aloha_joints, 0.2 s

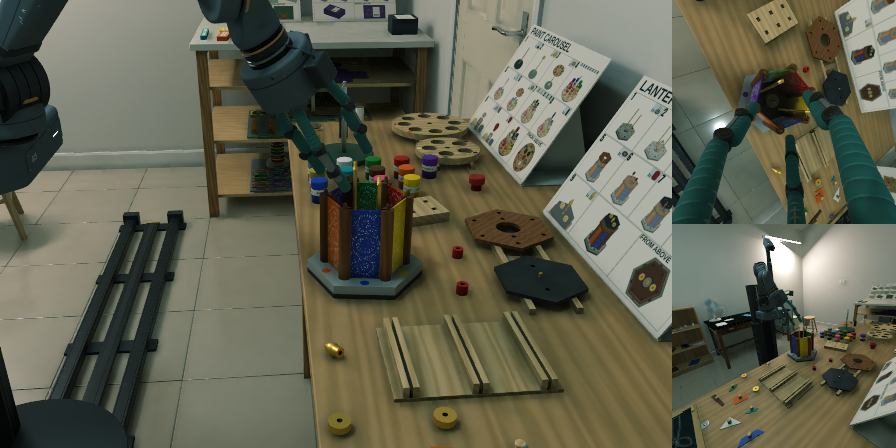R joints 48 -21 30 86 19 54 7, 664 -242 1015, 49 19 -85, 79 33 52, 75. Torso joints 731. Base. Camera 561 -1157 1360, 9 90 -43, 99 -10 0
[0.835, -0.361, 0.526, 1.508, 0.324, 0.943, 0.117, 0.58, 0.731, 0.000, 0.000, 0.000]

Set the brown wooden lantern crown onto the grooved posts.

[0.796, -0.358, 0.504, 1.486, 0.354, 0.913, 0.175, 0.58, 0.731, 0.000, 0.000, 0.000]
